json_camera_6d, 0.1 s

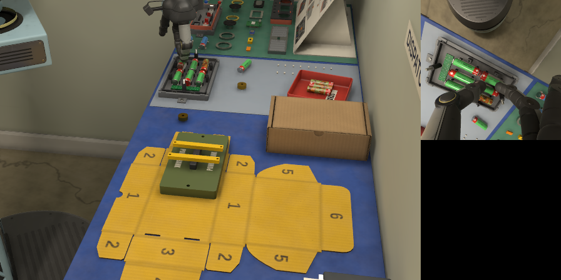R -82 -256 1650, 1 83 56, -28 -54 80, 18, tips 0 -22 175, 30 123 158, 0 19 178, -30 123 158. Base. Camera 1610, 0 -82 -57
{"arm": {"position": [-0.082, -0.256, 1.650], "rotation": [-0.960, 0.164, -0.227, -0.280, -0.536, 0.797], "gripper": 0.018, "thumb": [0.000, -0.022, 0.175], "index": [0.030, 0.123, 0.158], "middle": [0.000, 0.019, 0.178], "ring": [-0.030, 0.123, 0.158]}, "base": [0.000, 0.000, 0.000]}

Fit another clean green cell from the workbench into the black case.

{"arm": {"position": [-0.081, -0.260, 1.653], "rotation": [-0.998, -0.025, 0.052, 0.057, -0.566, 0.822], "gripper": 0.019, "thumb": [0.000, -0.022, 0.175], "index": [0.030, 0.125, 0.157], "middle": [0.000, 0.019, 0.178], "ring": [-0.030, 0.124, 0.157]}, "base": [0.000, 0.000, 0.000]}
